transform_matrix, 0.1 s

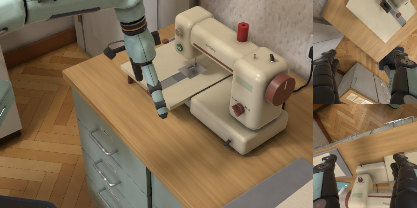R 657 79 230, 22 -6 -97, -41 90 -15, 152, tips 0 -92 177, 15 90 178, -15 90 178. L 525 516 321, 0 0 -100, 0 -100 0, 152, tips 0 92 177, 15 -91 178, -15 -91 178. Camera 838 -891 1081, -13 73 -67, 99 16 -1
right matrix: -0.888 -0.405 0.216 0.657 -0.426 0.903 -0.059 0.079 -0.171 -0.145 -0.974 0.230; gripper: 0.152; thumb: 0.000 -0.092 0.177; index: 0.015 0.090 0.178; middle: -0.015 0.090 0.178
left matrix: 1.000 0.000 0.000 0.525 0.000 -1.000 0.001 0.516 0.000 -0.001 -1.000 0.321; gripper: 0.152; thumb: 0.000 0.092 0.177; index: 0.015 -0.091 0.178; middle: -0.015 -0.091 0.178

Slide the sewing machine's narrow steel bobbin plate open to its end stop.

right matrix: -0.816 -0.500 0.291 0.669 -0.536 0.843 -0.053 0.127 -0.219 -0.199 -0.955 0.219
left matrix: 1.000 0.000 0.000 0.525 0.000 -1.000 0.000 0.516 0.000 0.000 -1.000 0.321
